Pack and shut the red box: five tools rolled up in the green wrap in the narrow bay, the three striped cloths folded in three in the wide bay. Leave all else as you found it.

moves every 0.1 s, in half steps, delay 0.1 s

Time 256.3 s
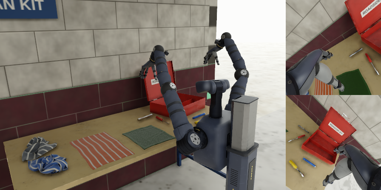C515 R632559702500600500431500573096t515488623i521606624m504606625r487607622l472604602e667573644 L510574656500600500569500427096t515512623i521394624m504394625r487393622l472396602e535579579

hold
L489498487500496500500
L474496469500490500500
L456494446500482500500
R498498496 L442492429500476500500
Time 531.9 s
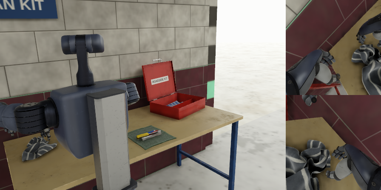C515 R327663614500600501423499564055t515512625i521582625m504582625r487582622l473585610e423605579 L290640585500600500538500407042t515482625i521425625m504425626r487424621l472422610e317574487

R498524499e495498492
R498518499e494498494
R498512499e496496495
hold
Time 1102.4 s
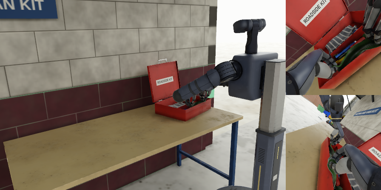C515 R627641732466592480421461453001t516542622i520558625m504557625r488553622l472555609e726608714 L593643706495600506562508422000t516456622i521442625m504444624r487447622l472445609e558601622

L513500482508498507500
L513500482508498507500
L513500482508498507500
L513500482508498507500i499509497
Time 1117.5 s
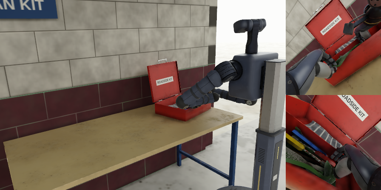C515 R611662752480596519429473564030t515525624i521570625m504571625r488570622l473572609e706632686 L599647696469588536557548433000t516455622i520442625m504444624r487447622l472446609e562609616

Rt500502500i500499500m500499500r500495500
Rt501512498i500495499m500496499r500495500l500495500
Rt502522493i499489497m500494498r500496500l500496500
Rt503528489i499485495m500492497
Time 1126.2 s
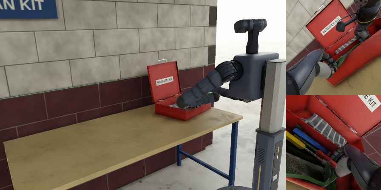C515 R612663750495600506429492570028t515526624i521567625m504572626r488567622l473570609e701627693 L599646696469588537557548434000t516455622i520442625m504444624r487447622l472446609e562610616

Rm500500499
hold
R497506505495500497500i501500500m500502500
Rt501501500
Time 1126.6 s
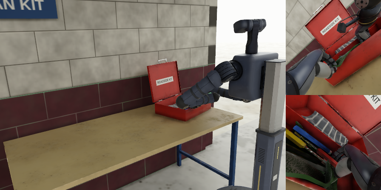C515 R613665750497600504429495571026t514526624i521566625m504567625r488567622l473570609e701628693 L599647696469588536557548433000t516455622i520442625m504444624r487447622l472446609e562610616

hold
Ri500501500
R499504502498500499500
R501500498503502502500
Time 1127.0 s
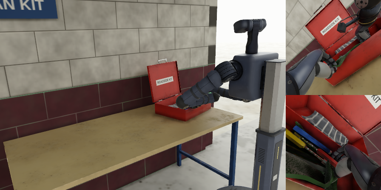C515 R613665750497600503429496571026t515526624i521567625m504567625r488567622l473570609e701627694 L599646696469588536557548433000t516455622i520442625m504444624r487447622l472446609e562610616

R504494498505502503500
R504490498t501501500
Rt501502500r500498500l500497500
R501498498t500506499i500498500m500498500r500496500l500496500
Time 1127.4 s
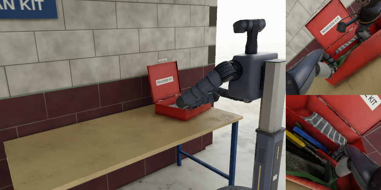C515 R613664750495600505430493571028t515526624i521568625m504570625r488567622l473570609e702628692 L599647697469588536557548433000t516455622i520442625m504444624r487447622l472446609e562610616

Rt500507498i500497499m500497499
Rt500510498i499495499m500496499l500498500
Rt501509498i499495499m500496499l500498500
Rt501509498i500494499r500499500
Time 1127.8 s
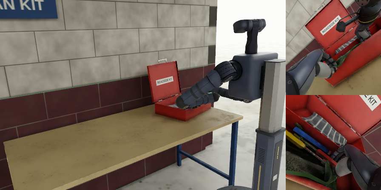C515 R613663750495600505430493571020t515532623i521567625m504567625r488564622l473566609e702628692 L599647697469588536557548433000t516455622i520442625m504444624r487447622l472446609e562610616

Rt501510497i500492498m500497499r500498500l500498500
Rt501511496i500491498m500496499
Rt501512496
Rt501513496i499490498
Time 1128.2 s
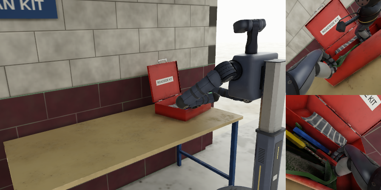C515 R613663750495600505430493571017t515534623i521567625m504566625r488562622l473564609e702628692 L599647697469588536557548433000t516455622i520442625m504444624r487447622l472446609e562610616

Rt501514496i499489498m500496499
Rt501515495i500488497m500495499r500499500l500499500
Rt502517494i500487496m500494498
hold
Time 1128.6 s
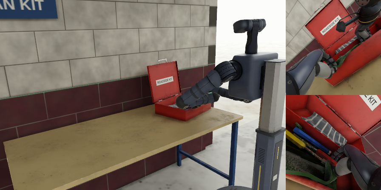C515 R613663750495600505430493571017t515535623i521567626m504566625r488561622l473563609e702628692 L599647697469588536557548433000t516455622i520442625m504444624r487447622l472446609e562610616

Rt502519493i499486496m501493498r500499500l500499500
hold
Rt502521492i499485496m500493498
Rt502522491i499484495m500492497
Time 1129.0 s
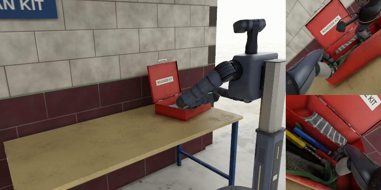C515 R613664750495600505430493571016t515535623i521567626m504565625r488560622l473562609e702628692 L599647697469588536557548433000t516455622i520442625m504444624r487447622l472446609e562610616

Rt503523490i499483495
hold
Rt503525489i500482494m500491496r500499500l500499500
Rt503526489i500481494
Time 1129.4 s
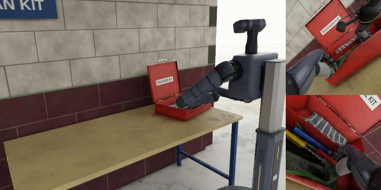C515 R613664750495600505430493571016t515535623i520567626m504566625r488560622l473562609e702628692 L599647697469588536557548433000t516455622i520442625m504444624r487447622l472446609e562610616

R501496503m501490497
R504492505
R507486509i499480494
R508480510
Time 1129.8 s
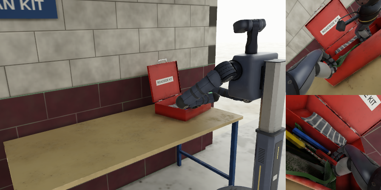C515 R613663750495600505430493571016t515536623i521567626m504566626r488559622l473561609e703628693 L599647697469588536557548433000t516455622i520442625m504444624r487447622l472446609e562610616

R507476509
R504474505t503527488i499480493m500489496r500499500l500499500
R502472501
R500472500
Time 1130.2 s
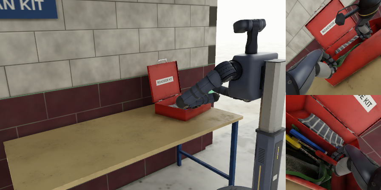C515 R615658752496600505430493571016t515535623i521567626m504566626r488559622l473561609e703627695 L599647697469588536557548433000t516455622i520442625m504444624r487447622l472446609e562610616

R500476500
R502478501
R502482501
R500486500
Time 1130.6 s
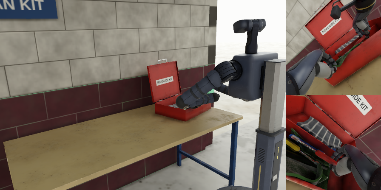C515 R615653752495600505430493571016t515535623i521566626m504566626r488558622l473560609e703626696 L599647697469588536557548433000t516455622i520442625m504444624r487447622l472446609e562610616

R500490500
hold
Rt504526489
hold
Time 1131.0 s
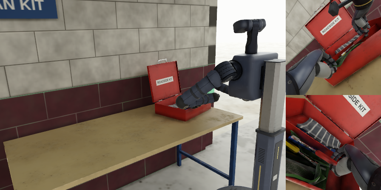C515 R615651752495600505430493571016t515535623i521566626m504566626r488558622l473560609e703626697 L599647697469588536557548433000t516455622i520442625m504444624r487447622l472446609e562610616

hold
hold
hold
R498500499
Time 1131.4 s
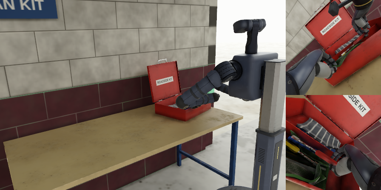C515 R615651752495600505430493571016t515535623i521566626m504566626r488558622l473560609e703626697 L599647697469588536557548433000t516455622i520442625m504444624r487447622l472446609e562610616

hold
hold
hold
hold
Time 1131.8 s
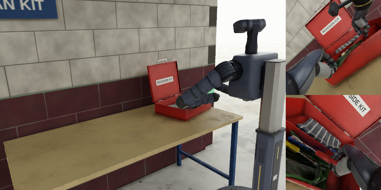C515 R615651752496600505430493571016t515535623i521566626m504566626r488558622l473560609e703626697 L599647697469588536557548433000t516455622i520442625m504444624r487447622l472446609e562610616

hold
hold
hold
hold
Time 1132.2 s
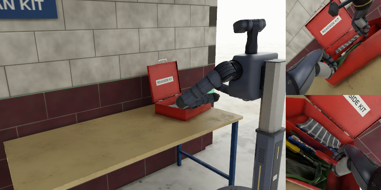C515 R615651752495600505430493571016t515535623i521566626m504566626r488558622l473560609e703626697 L599647697469588536557548433000t516455622i520442625m504444624r487447622l472446609e562610616

Rt503526489i499481494m500490496
hold
hold
R495496492496498500500
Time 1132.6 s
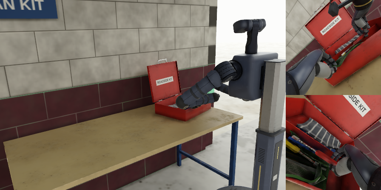C515 R615651752495600505430493571016t515535623i521567626m504566626r488558622l473560609e703626697 L599647697469588536557548433000t516455622i520442625m504444624r487447622l472446609e562610616

R489494487492494498500
R483492481489492496500
R481492477485492494500
R482492475484492495500
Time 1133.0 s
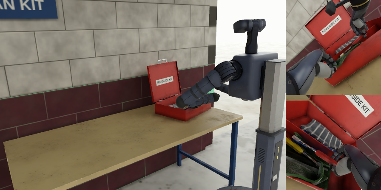C515 R613650750497600500427498569016t515535623i521567626m503566626r488558622l473560609e700625698 L599647697469588536557548433000t516455622i520442625m504444624r487447622l472446609e562610616

R483496474486492496500
R483500474487494495500e485486514
R483504474488496493500e490482520
R487508478488498493500e489486514
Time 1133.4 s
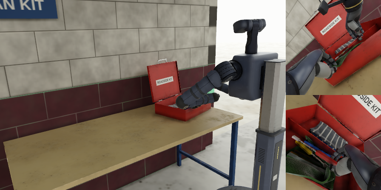C515 R609649743501599489424508564016t515535623i521567626m503566626r488558622l473560609e696622700 L599647697469588536557548433000t516455622i520442625m504444624r487447622l472446609e562610616

R493516480488496493500e488492505
R497520486491496492500e493492508
R504524493493498491500e497492510
R513522501492498490500
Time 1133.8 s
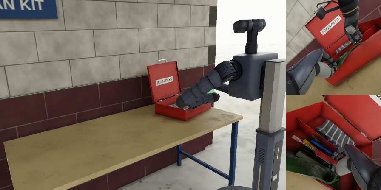C515 R607653739508598481423518561016t515535623i521567626m503566626r488558622l473560609e694620702 L599647697469588536557548433000t516455622i520442625m504444624r487447622l472446609e562610616

R519514507492498490500
R525508513492498490500
R529506515492498490500
R530504513492498490500
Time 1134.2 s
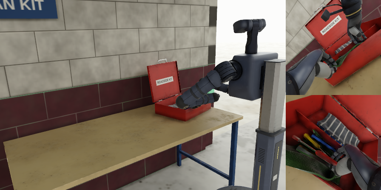C515 R611656740515596475424527559016t515535623i521567626m503566626r488558622l473560609e694618704 L599647697469588536557548433000t516455622i520442625m504444624r487447622l472446609e562610616

R530504513493500489500
R526504511493500489500
R521504508493498491500
R516502505494498494500
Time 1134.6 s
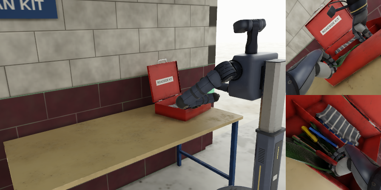C515 R618657743523593470426537557016t515535623i521567626m503565626r488558622l473560609e694616706 L599647697469588536557548433000t516455622i520442625m504444624r487447622l472446609e562610616

R512500503
R506500501499500497500
hold
hold
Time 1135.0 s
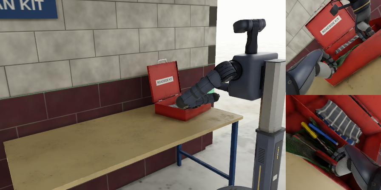C515 R621658743526591468427541555016t515535623i521567626m503565626r488558622l473560609e695615707 L599647697469588536557548433000t516455622i520442625m504444624r487447622l472446609e562610616

hold
R500500500
R500504500500498500500
R503506499499498497500
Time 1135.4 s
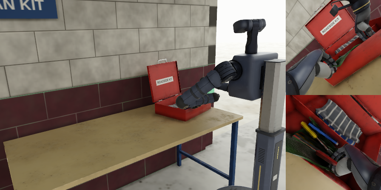C515 R621658743527591468427541555016t515535623i521567626m503565626r488558622l473560609e694615707 L599647697469588536557548433000t516455622i520442625m504444624r487447622l472446609e562610616

R504506498500496496500
R503508499502496497500
R501508498502498497500
R502508497500498496500
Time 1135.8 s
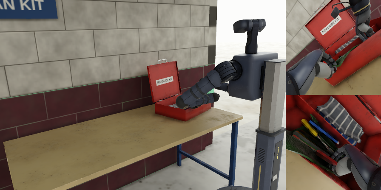C515 R621660743530590469427542553016t514535623i521566626m503566626r488558622l473560609e694615707 L599647697469588536557548433000t516455622i520442625m504444624r487447622l472446609e562610616

hold
hold
hold
Rt504525490
R499500502t503522492i500483495m501491497
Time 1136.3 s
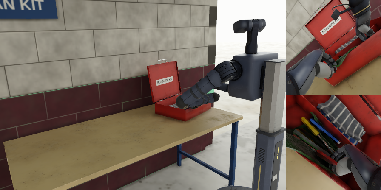C515 R622661743532590469427544553016t515535623i521567626m503566626r488558622l473560609e694615707 L599647697469588536557548433000t516455622i520442625m504444624r487447622l472446609e562610616

R497500505t502509497i500490497m501495498r500504500l499504500
R495498504t501495500i500499499m500501499r500508500l499510500
Rt500491500i500502499m500503499r500508499l500510500
Rt500491501r500507500
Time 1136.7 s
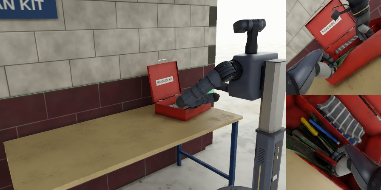C515 R621660744532590469427544553020t515531624i521566626m504566625r488564622l472567609e693614708 L599647697469588536557548433000t516455622i520442625m504444624r487447622l472446609e562610616

hold
Rt500498500
hold
Rt500501500
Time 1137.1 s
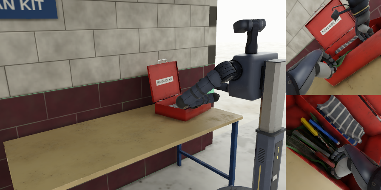C515 R621660744532590469427544553028t515525624i521568625m504568625r488569622l473571609e693614708 L599647697469588536557548433000t516455622i520442625m504444624r487447622l472446609e562610616

hold
R500498500
R496488502502502504500
R493478503506502506500
R491470504508504510500
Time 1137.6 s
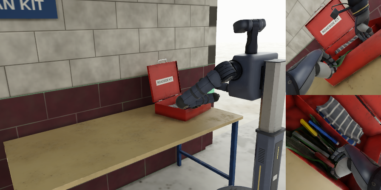C515 R620659744530591470427542554028t515526624i521568625m504568625r488569622l473571609e693614708 L599647697469588536557548433000t516455622i520442625m504444624r487447622l472446609e562610616

R487468502509506512500
R484470495511508516500
R485476491515506518500
R484480488518506517500
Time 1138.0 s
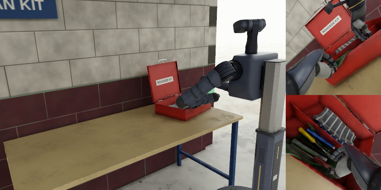C515 R617652744519595477426529560028t515526624i521568625m504568625r488569622l473571609e695616707 L599647697469588536557548433000t516455622i520442625m504444624r487447622l472446609e562610616

R484482484516506516500
R484482484515506518500
R483484485517506519500
R485486486516506516500
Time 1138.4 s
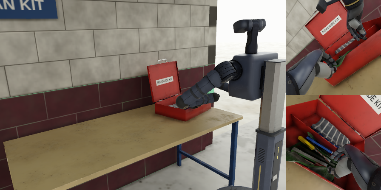C515 R613649742505599489426511566028t515526624i521568625m504568625r488569622l473571609e700620703 L599647697469588536557548433000t516455622i520442625m504444624r487447622l472446609e562610616

R487488487512504514500
R490490489510504511500
R494494494506502506500
R497496498502500504500
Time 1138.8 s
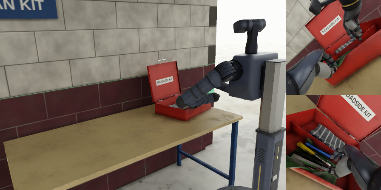C515 R610646739496600498428498569028t515526624i521568625m504568625r488569622l473571609e702623700 L599647697469588536557548433000t516455622i520442625m504444624r487447622l472446609e562610616

hold
hold
Ri500501500
Rt515506500i500511501m500505502r500501500
Rt539523492i502536498m500526505r499512502l498504500
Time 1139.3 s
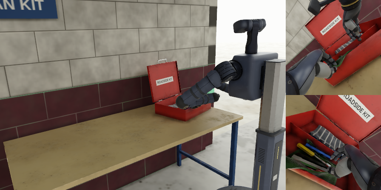C515 R610646739494600498428497569028t516526624i521569625m504569625r488569622l473571609e702624699 L599647697469588536557548433000t516455622i520442625m504444624r487447622l472446609e562610616

Rt549543477i504558484m500557497r498534501l495515498
Rt534556462i504555475m500567482r496558488l490538488
Rt501556457i503533479m500551475r496554479l490541481
Rt491535471m501522485r498533481l494528483
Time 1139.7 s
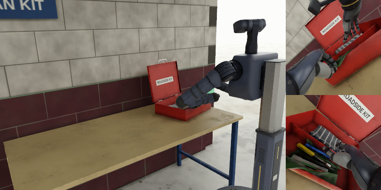C515 R610646739494600498428497569042t571577595i525633607m504635618r484618618l465600603e702624699 L599647697469588536557548433000t516455622i520442625m504444624r487447622l472446609e562610616

Rt490516488i501507493m501510491r499513490l498512490
Rt494503500i501500500m500495504r500505495l499506494
Rt494494510i502489510m500449521r501477514l500495504
Rt489486516i502481516m500402500r505422512l506456516
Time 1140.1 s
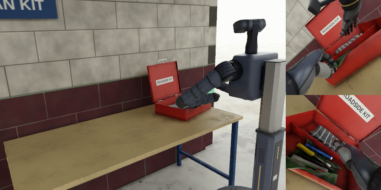C515 R610646739494600498428497569025t558601576i527640601m504644611r483639603l461620588e702624699 L599647697469588536557548433000t516455622i520442625m504444624r487447622l472446609e562610616

Rt481481515i502478515m501407456r507401472l515422495
Rt479484509m502449442r505433443l516432460
Rt486491503i500490505r502479448l516469455
Rt494497499i500493503l504496472
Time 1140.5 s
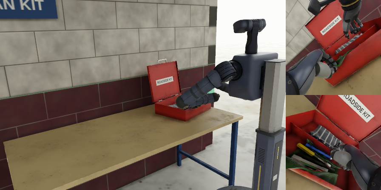C515 R610646739494600498428497569000t535582594i529616618m506540573r490537572l478538571e702624699 L599647697469588536557548433000t516455622i520442625m504444624r487447622l472446609e562610616

Rt500497501m500500494l499500491
R500502500t501498501m500501495
R498508499498500496500t500498501r500500499l501501499
R499516497492500493500t500499500
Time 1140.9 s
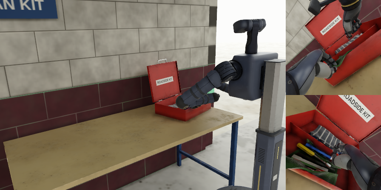C515 R610646739495600498428497569000t533579594i529610621m506540564r490538559l477537555e702624699 L599647697469588536557548433000t516455622i520442625m504444624r487447622l472446609e562610616

R497524498490500489500t499500500
R496530500489502487500
R496532500490500489500
R498532499491500492500
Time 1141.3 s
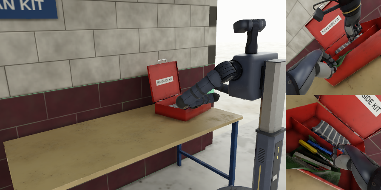C515 R609652739503600491428508569000t532578594i529610621m506540564r490538559l478538555e699623700 L599647697469588536557548433000t516455622i520442625m504444624r487447622l472446609e562610616

R500528500494500494500
R500524500
R500520500
R500514500500500500500
